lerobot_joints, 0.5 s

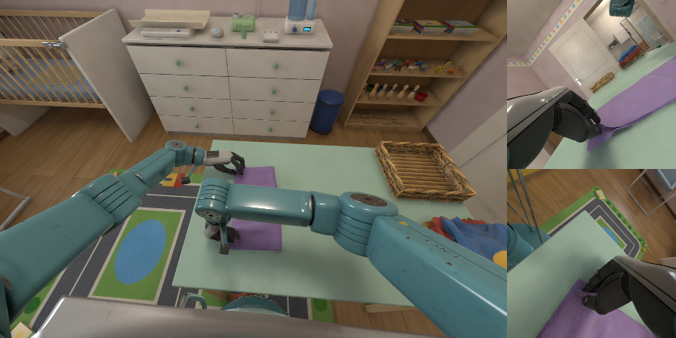R joints 58 -7 -88 83 48 -88 -1, 319 80 808, 5 -55 -83, 4 83 -55, 5, tips 12 37 124, 21 54 125, 4 61 125. L joints 53 16 -47 31 124 -66 -101, 557 99 806, 5 -55 -83, -24 81 -54, 4, tips 14 -38 125, 22 -55 125, 4 -58 125. Torso joints 326. Base. Camera 136 6 1375, 61 5 -79, 9 -100 0
{"right_j1.pos": 57.7, "right_j2.pos": -6.6, "right_j3.pos": -88.3, "right_j4.pos": 83.2, "right_j5.pos": 47.5, "right_j6.pos": -87.6, "right_j7.pos": -1.1, "right_grip.pos": 6, "right_thumb_x.pos": 12.1, "right_thumb_y.pos": 36.8, "right_thumb_z.pos": 123.6, "right_index_x.pos": 20.9, "right_index_y.pos": 53.6, "right_index_z.pos": 125.0, "right_middle_x.pos": 3.9, "right_middle_y.pos": 60.5, "right_middle_z.pos": 125.5, "left_j1.pos": 52.9, "left_j2.pos": 16.5, "left_j3.pos": -47.5, "left_j4.pos": 31.0, "left_j5.pos": 123.9, "left_j6.pos": -65.8, "left_j7.pos": -101.3, "left_grip.pos": 4, "left_thumb_x.pos": 13.6, "left_thumb_y.pos": -38.2, "left_thumb_z.pos": 124.8, "left_index_x.pos": 22.2, "left_index_y.pos": -55.3, "left_index_z.pos": 125.5, "left_middle_x.pos": 3.7, "left_middle_y.pos": -58.3, "left_middle_z.pos": 125.1, "t1.pos": 326.3, "forward.pos": 0.0, "left.pos": 0.0, "turn_left.pos": 0.0}

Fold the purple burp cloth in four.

{"right_j1.pos": 56.9, "right_j2.pos": -4.1, "right_j3.pos": -86.9, "right_j4.pos": 86.3, "right_j5.pos": 47.2, "right_j6.pos": -84.6, "right_j7.pos": -1.2, "right_grip.pos": 35, "right_thumb_x.pos": 15.4, "right_thumb_y.pos": 22.1, "right_thumb_z.pos": 124.3, "right_index_x.pos": 21.3, "right_index_y.pos": 71.1, "right_index_z.pos": 125.5, "right_middle_x.pos": 4.2, "right_middle_y.pos": 71.3, "right_middle_z.pos": 125.5, "left_j1.pos": 52.6, "left_j2.pos": 20.4, "left_j3.pos": -51.6, "left_j4.pos": 40.0, "left_j5.pos": 121.4, "left_j6.pos": -60.9, "left_j7.pos": -94.4, "left_grip.pos": 36, "left_thumb_x.pos": 15.6, "left_thumb_y.pos": -22.0, "left_thumb_z.pos": 124.4, "left_index_x.pos": 21.0, "left_index_y.pos": -71.7, "left_index_z.pos": 125.8, "left_middle_x.pos": 4.6, "left_middle_y.pos": -72.0, "left_middle_z.pos": 124.7, "t1.pos": 325.9, "forward.pos": 0.0, "left.pos": -0.1, "turn_left.pos": 0.0}
